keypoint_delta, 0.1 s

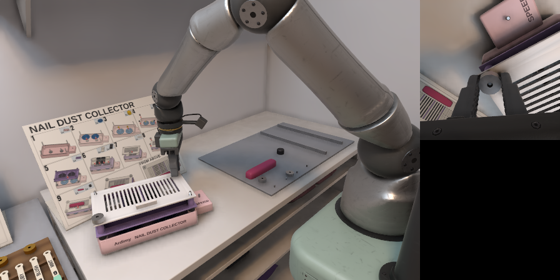R -120 386 705, 0 100 0, -2 0 -100, 26. Base. Camera 492, -2 39 92, 100 5 0

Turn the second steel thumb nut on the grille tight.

R500500500500500492500500508 B500500500
